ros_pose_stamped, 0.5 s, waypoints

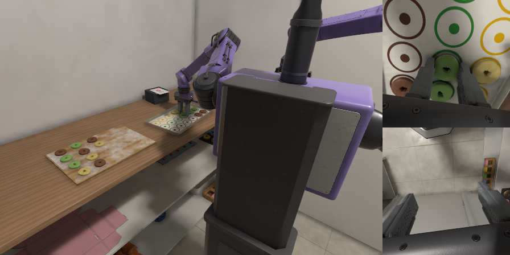R 355 56 267, 0 0 -100, 0 100 0, 94. L 396 590 24, 0 0 -100, -1 100 0, 37. Base. Camera -547 -98 534, 74 50 -46, 57 -82 2
right_pose: {position: {x: 0.3552, y: 0.0561, z: 0.2667}, orientation: {x: 0.000, y: -1.000, z: 0.000, w: 0.000}}
right_gripper: {position: 0.0940}
left_pose: {position: {x: 0.3956, y: 0.5901, z: 0.0236}, orientation: {x: -0.005, y: 1.000, z: 0.001, w: 0.001}}
left_gripper: {position: 0.0369}
base: {forward: 0.0000, left: 0.0000, turn_left: 0.000}

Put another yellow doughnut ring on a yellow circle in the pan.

right_pose: {position: {x: 0.3544, y: 0.0565, z: 0.2669}, orientation: {x: 0.000, y: -1.000, z: 0.000, w: 0.000}}
left_pose: {position: {x: 0.3935, y: 0.5900, z: 0.0228}, orientation: {x: -0.011, y: 1.000, z: 0.001, w: 0.002}}
left_gripper: {position: 0.0529}
base: {forward: -0.0001, left: 0.0000, turn_left: 0.001}
